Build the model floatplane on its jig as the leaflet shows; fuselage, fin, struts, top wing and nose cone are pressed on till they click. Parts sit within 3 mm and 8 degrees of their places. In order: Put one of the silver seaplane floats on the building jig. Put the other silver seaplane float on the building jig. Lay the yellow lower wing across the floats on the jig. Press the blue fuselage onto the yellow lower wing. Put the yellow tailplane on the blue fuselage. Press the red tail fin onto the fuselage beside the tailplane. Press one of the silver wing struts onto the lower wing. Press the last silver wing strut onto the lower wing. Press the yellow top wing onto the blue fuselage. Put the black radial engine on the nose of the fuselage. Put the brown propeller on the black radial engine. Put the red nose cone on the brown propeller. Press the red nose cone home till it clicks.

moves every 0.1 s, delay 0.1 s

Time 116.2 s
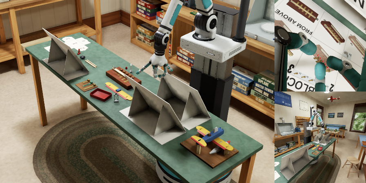C532 R531779746492600500532503405023t500478633i608465633m511515633r489514633l389464631e579637786

Rt500501499m499498499r501498499
Rt500501500m499499500r500500499 B499497500
Rt500502500r500501500 B498491500
Rr500501500 B496483500
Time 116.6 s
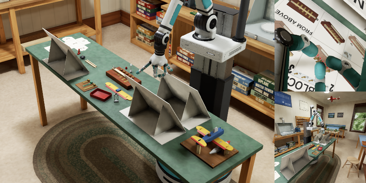C532 R530779747492600501532503405019t500481632i608465633m510513633r490513632l389464631e578637786

B495476500
B493470500
B492465499
B491460499
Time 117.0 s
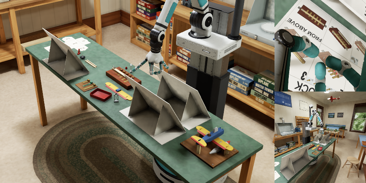C532 R524779757492600501532503405018t500483632i608465633m510514633r490514632l389464631e573637794

B490455499
B489450500
B488446500
B487442499
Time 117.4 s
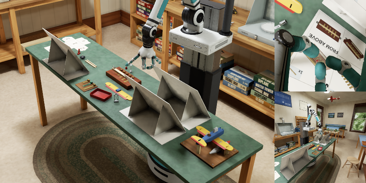C532 R512779774492600501532503405018t500483632i608465633m510514633r490514632l389464631e562637811

B486440499
B486438499
B486437499
B486437499
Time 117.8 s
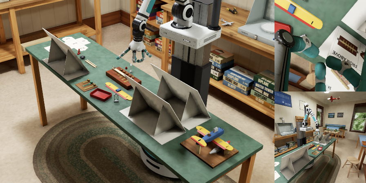C532 R497779797492600501531503405018t500483632i608465633m510514633r490514632l389464631e547637833

B486437499
B486438499
B486440500
B487443500
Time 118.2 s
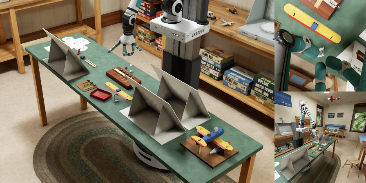C532 R481779820492600501531503405018t500483632i608465633m510514633r490514632l389464631e531637856

B488446499
B488450499
B489454499
B491459500
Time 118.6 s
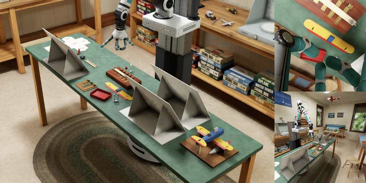C532 R468779840493600501531503405018t500483632i608465633m510514633r490514632l389464631e518637877

B492465500
B493471500
B495477499
B497484499
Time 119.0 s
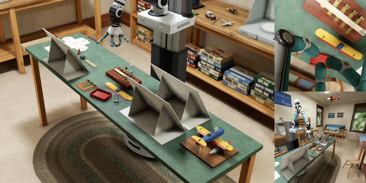C532 R460779853493600500531503405018t500483632i608465633m510514633r490514632l389464631e509637890

B498491500
hold
hold
hold
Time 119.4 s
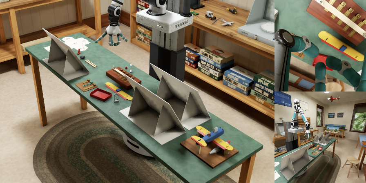C532 R458779856492600501531503405018t500483632i608465633m510514633r490514632l389464631e506637894

hold
R492506510499506500500
R484511520499513500500
R476516530498519500500
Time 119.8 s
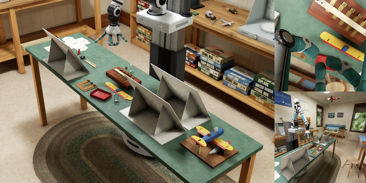C532 R456780859492600500525502403018t500483632i608465633m510514633r490514632l389464631e506637895

R472519536498523500500
R469521541497526500500
R467522543497528500500
R466522545498529500500
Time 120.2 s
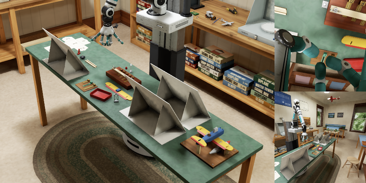C532 R444788875493600498489498401018t500483632i608465633m510514633r490514632l389464631e496640898

R466522545498529500500
R465522544498529501500
R466522544498529500500
R466522544497529500500
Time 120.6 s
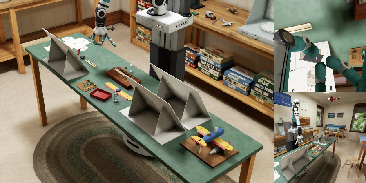C532 R429797894493600498448494415018t500483632i608465633m510514633r490514632l389464631e482646905

R466522545497529500500
R466522545498528500500
R466522544498528500500
R466523544498529499500
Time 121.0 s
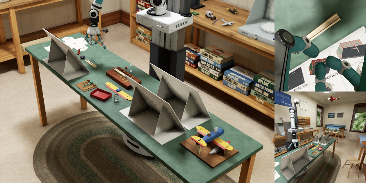C532 R415806914492600496417491445018t500483632i608465633m510514633r490514632l389464631e470656915

R467523544497529499500
R467523544497529499500
R468522544498529499500
R469522542498528499500
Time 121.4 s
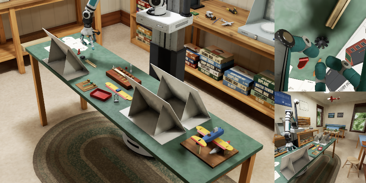C532 R401816934493600494401492487018t500483632i608465633m510514633r490514632l389464631e460668927

R470521540498526500500
R474519535498523500500
R478516529498519499500
R482514522499515499500
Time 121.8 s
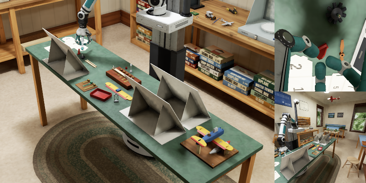C532 R389824951492599493403494524018t500483632i608465633m510514633r490514632l389464631e454682937

R486513515500511500500
R490513507500507500500
R493513500
R496510497
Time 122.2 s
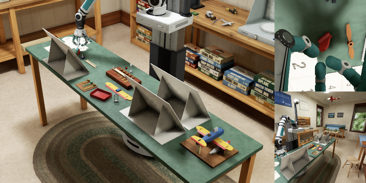C532 R383829957492599493408496538018t500483632i608465633m510514633r490514632l389464631e452691941

hold
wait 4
R500501499
hold
R500501499
